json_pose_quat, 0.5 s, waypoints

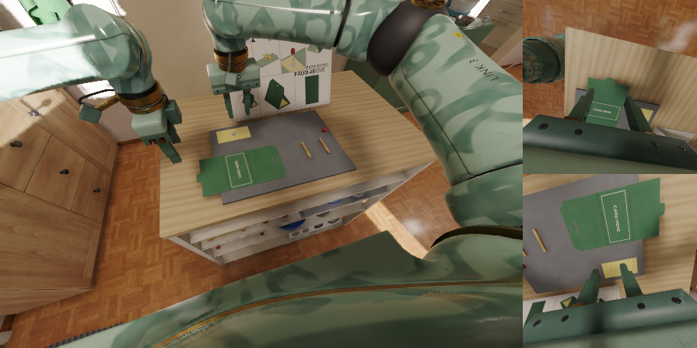R 549 -81 164, 1 0 -100, 0 100 0, 36. L 468 94 158, 0 0 -100, 100 -2 0, 54. Base. Camera 143 -21 475, 52 -16 -84, -29 -96 0
{"right": {"position": [0.549, -0.081, 0.164], "rotation": [0.005, -0.002, 1.000, -0.001], "gripper": 0.036}, "left": {"position": [0.468, 0.094, 0.158], "rotation": [0.001, -0.715, -0.699, 0.000], "gripper": 0.054}, "base": [0.000, 0.000, 0.000]}

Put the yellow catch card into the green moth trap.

{"right": {"position": [0.548, -0.081, 0.145], "rotation": [0.000, 0.000, 1.000, 0.000]}, "left": {"position": [0.467, 0.095, 0.139], "rotation": [-0.001, -0.715, -0.699, -0.005]}}
